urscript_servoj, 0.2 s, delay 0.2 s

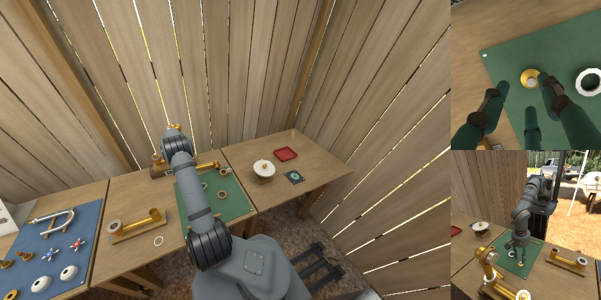R joints -47 45 53 72 -16 63 143, 636 135 86, 2 1 -100, 38 -92 0, 44. Torso joints 824. Base. Camera 18 134 810, 69 -31 -66, -41 -91 0
servoj([-0.8245, 0.7865, 0.9337, 1.2521, -0.2869, 1.0940, 2.4875])
rq_move(167)
set_torso([0.824])
set_base([0.000, 0.000, 0.0000])

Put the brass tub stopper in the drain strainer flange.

servoj([-0.8120, 0.7825, 0.9677, 1.2409, -0.2859, 1.0861, 2.4933])
